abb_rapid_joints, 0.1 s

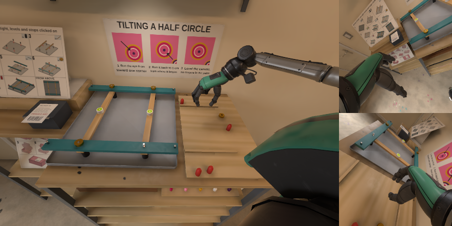R joints 63 97 -65 98 125 -61 -62, 415 -439 131, 1 0 -100, 60 80 0, 40, tips 15 19 124, 24 74 125, 7 74 125, -10 40 66, -21 39 59. L joints 57 105 -44 130 98 -54 9, 398 323 218, 0 -1 -100, -93 37 0, 96, tips 15 12 123, 21 -106 124, 4 -106 125, -13 -107 122, -28 -104 102. Torso joints 280. Base. Head -33 38. Camera 111 -47 491, 60 -43 -67, -54 -84 5
T_ROB_R: MoveAbsJ [63.4,96.6,-65.1,98.1,124.6,-61.4,-61.6], vmax, fine, tool0;
T_ROB_R: g_MoveTo 40.1;
T_ROB_R: Set_thumb [15.1,19.1,124.1];
T_ROB_R: Set_index [24.0,74.1,125.3];
T_ROB_R: Set_middle [6.6,74.4,125.2];
T_ROB_R: Set_ring [-10.0,40.3,65.7];
T_ROB_R: Set_little [-21.4,38.9,59.5];
T_ROB_L: MoveAbsJ [57.0,104.8,-44.0,129.5,98.0,-54.2,8.7], vmax, fine, tool0;
T_ROB_L: g_MoveTo 96.0;
T_ROB_L: Set_thumb [15.0,12.0,123.1];
T_ROB_L: Set_index [21.1,-105.7,124.2];
T_ROB_L: Set_middle [4.0,-106.2,125.3];
T_ROB_L: Set_ring [-12.5,-106.9,121.5];
T_ROB_L: Set_little [-28.1,-104.4,102.2];
Set_torso [279.8];
Set_base [0.0,0.0,0.0];
Set_head [-32.9,38.0];

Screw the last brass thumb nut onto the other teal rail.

T_ROB_R: MoveAbsJ [63.2,95.5,-64.9,87.5,128.3,-69.6,-73.5], vmax, fine, tool0;
T_ROB_R: g_MoveTo 40.4;
T_ROB_R: Set_thumb [15.2,19.0,124.1];
T_ROB_R: Set_index [23.5,73.8,124.8];
T_ROB_R: Set_middle [6.5,74.9,125.1];
T_ROB_R: Set_ring [-10.0,40.3,65.8];
T_ROB_R: Set_little [-20.7,39.0,58.9];
T_ROB_L: MoveAbsJ [57.0,104.7,-44.0,129.5,97.9,-54.3,8.7], vmax, fine, tool0;
